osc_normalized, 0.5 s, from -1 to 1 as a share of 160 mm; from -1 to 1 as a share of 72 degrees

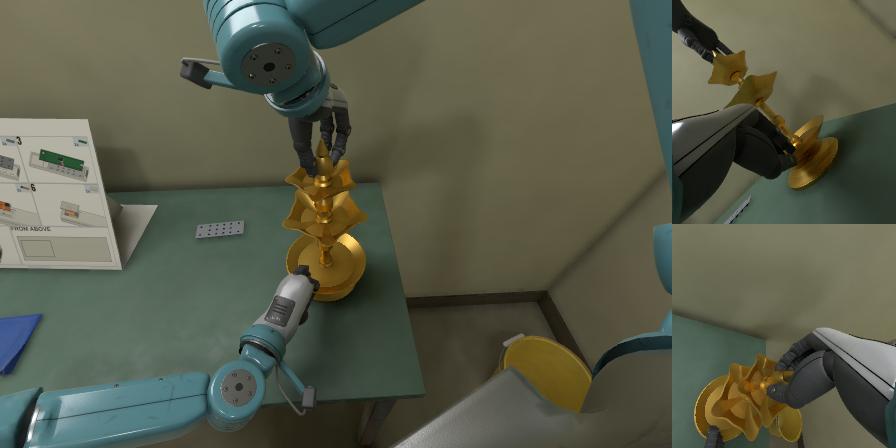R 473 -186 293, 0 1 -100, 53 -84 -1, 21, tips 16 26 124, 21 62 125, 4 63 125. L 419 -133 62, 46 -49 -74, -51 54 -67, 0, tips 15 -36 123, 21 -49 125, 2 -51 124. Base. Head -28 49. Camera 140 -36 572, 58 -31 -75, -46 -89 0

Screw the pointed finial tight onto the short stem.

[-0.013, -0.011, 0.000, 0.002, -0.007, -0.771, 0.83, -0.011, -0.160, 0.060, 0.006, 0.097, 0.041, -0.004, 0.058, 0.023, 0.000, 0.000, 0.000, 0.000, 0.000, 0.000, 1.00, 0.000, 0.000, 0.000, 0.000, 0.000, 0.000, 0.000, 0.000, 0.000, 0.000, 0.000, 0.000, 0.000, 0.000]
